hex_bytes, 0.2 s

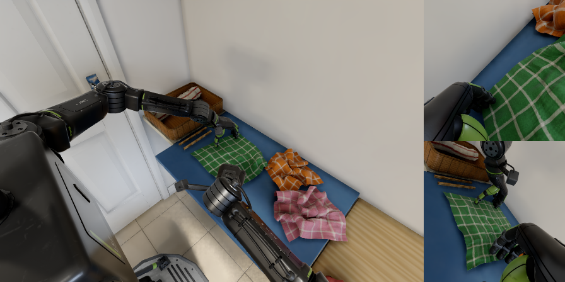R 18 573 351, 3 99 14, 22 -14 96, 43, tips 15 18 124, 21 75 125, 4 75 125, -13 76 122, -27 77 110. L 34 654 633, 1 100 1, -86 1 -50, 85, tips 15 3 124, 21 -96 125, 4 -97 125, -13 -97 122, -27 -96 106. Base. Camera 669, -3 72 69, 100 4 0

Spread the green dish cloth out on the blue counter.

8008008008008008008EC80080080080080080080080080080080080080080080077C83E7FF8047FF76F1F3800800800800800800800800800800800800800800800800800800
